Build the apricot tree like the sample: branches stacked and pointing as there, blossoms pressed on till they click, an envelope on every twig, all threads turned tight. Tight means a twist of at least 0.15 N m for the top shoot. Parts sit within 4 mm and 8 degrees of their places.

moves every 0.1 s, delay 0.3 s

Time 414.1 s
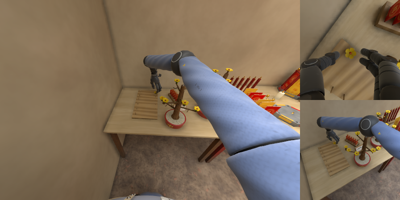C541 R515663476513599508556500417060t500458677i515540678m485540678e538549365 E503541

R499508498t500512500i500488500m500488500
R499515497t500512500i500488500e490530499
R499519497t500512500i500487500m500489500e489532500
R501518497500501500500t500504500i500497500m500497501e490527499
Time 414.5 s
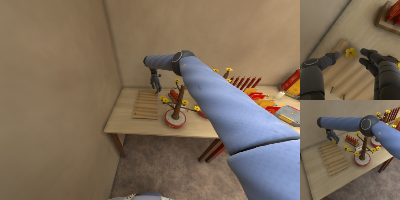C541 R515664476513599508556500417050t500463677i515536678m485535678e538549365 E503541

R500510497t500504499i500497499m500497500e491516499
Rt500507498i500494498m500495499e493510500
R500498498t500510497i500491498m500492498
hold
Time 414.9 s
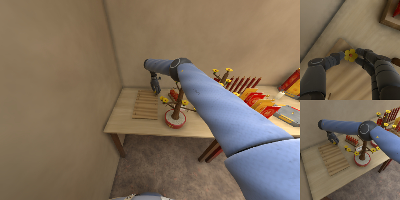C541 R515672475512599508555500417032t500473677i515527678m485527678e537557365 E503541

Rt500509497m500492498
hold
Rm500493498
hold
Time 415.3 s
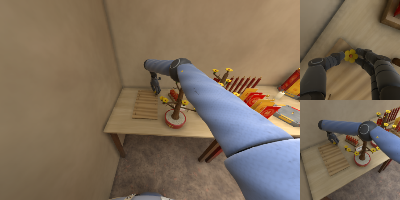C541 R515672475512599508555500417028t500475676i515525678m485525678e537557365 E503541

hold
hold
hold
R501498497
R501498496
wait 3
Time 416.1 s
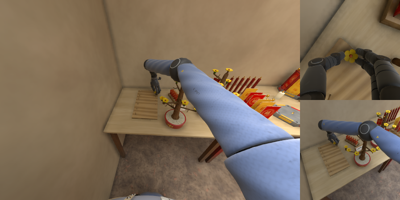C541 R515672475512599508555500417028t500475676i515525678m485525678e538557365 E503541

R500483496
R502468494e507487500
R506457489e521474501
R511457480499499501500
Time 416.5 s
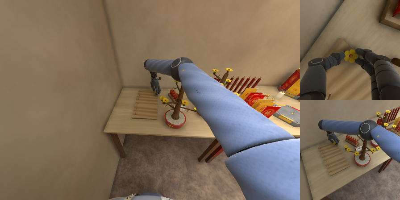C541 R515670474513599508555500417028t500475676i515525678m485525678e539554365 E503541

R515453473498499501500
R518450468498499501500e545453493
R518450465498499502500e544453490
R519449464497499502500
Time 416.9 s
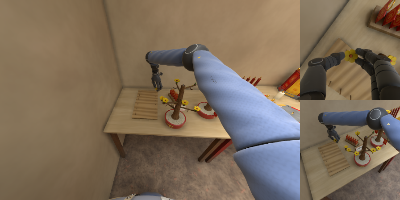C541 R519651468512599509556501417028t500475676i515525678m485525678e556537365 E503541

R520448464497499502500
R520449464497499501500
R520450464498498501500
R519449464498498501500
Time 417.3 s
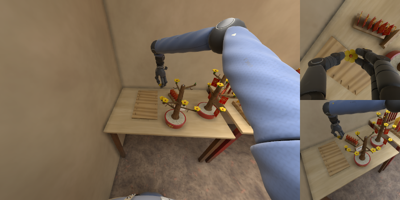C541 R527630453509599507558501418028t500475676i515525678m485525678e578516359 E503541

R520449465497499501500
R519449464497499501500e528469477
R519450463497499502500e529470475
R521452462497499502500
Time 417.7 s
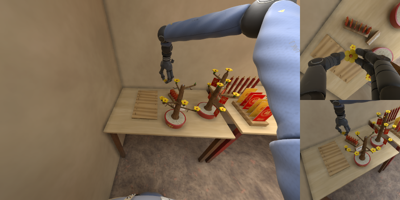C541 R535609439507600506560501420028t500475676i515525678m485525678e595501349 E503541

R523455460497499501500
R524460457497499501500
R525464454497499501500
R527467452498499501500e538485466
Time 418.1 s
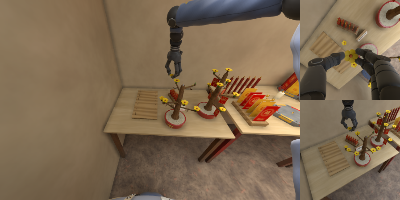C541 R544589423505600505561501421028t500475676i515525678m485525678e609488337 E503541

R527469451498499501500e537486464
R528469450497499501500e536486462
R527471452497499501500e531485461
R524474456497499501500e526483461
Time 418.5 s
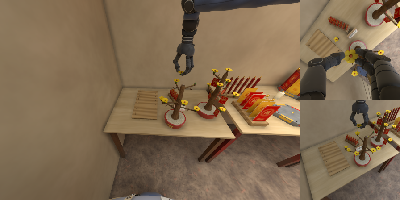C541 R555575404503600504563501422028t500475676i515525678m485525678e627481321 E503541

R520483463498499501500e519483465
R515491472498499501500e512485472
R507498485e505492485
R501499495
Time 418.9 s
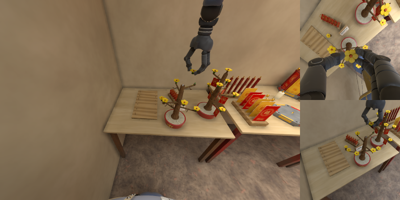C541 R565565386501600502564501423028t500475676i515525678m485525678e638474305 E503541

hold
hold
hold
hold
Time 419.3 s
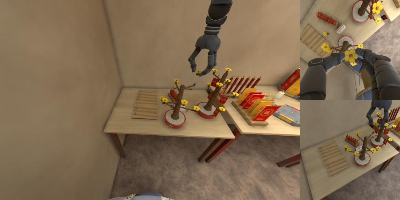C541 R568565382500600501564500423028t500475676i515525678m485525678e640471300 E503541

hold
R498498500
hold
hold
hold
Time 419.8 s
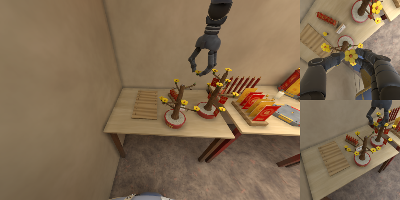C541 R568565382500600501564500423028t500475676i515525678m485525678e639471300 E503541

R500511500500502500500t500511497i500491497m500491497e497496499
R502522502500503500500t500512496i500490497e493491497
R503525503500503499500e493493498
R503521503501503500500m500491497e499501501
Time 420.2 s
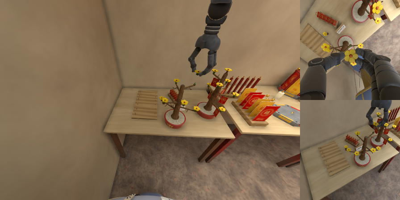C541 R567565383500600501564500423028t500475676i515525678m485525678e639470300 E503541

R501516501
R500511499
R500509499
R499507499
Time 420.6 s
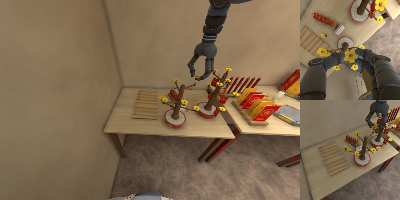C541 R569575384501600500560500420027t500475676i515524678m485525678e637469300 E503541

R498504499
hold
hold
R499501499
